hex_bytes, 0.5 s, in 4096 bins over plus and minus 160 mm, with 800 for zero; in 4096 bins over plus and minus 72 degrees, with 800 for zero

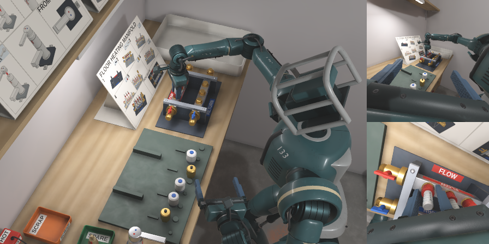R 27 1338 1389, 0 100 0, -33 0 94, 35. L 147 1129 786, -19 7 98, 98 12 18, 110. Base. Camera 2241, 3 74 67, 100 -4 0

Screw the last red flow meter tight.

8008008008057FD1C7AEC800800800800800800000800800800
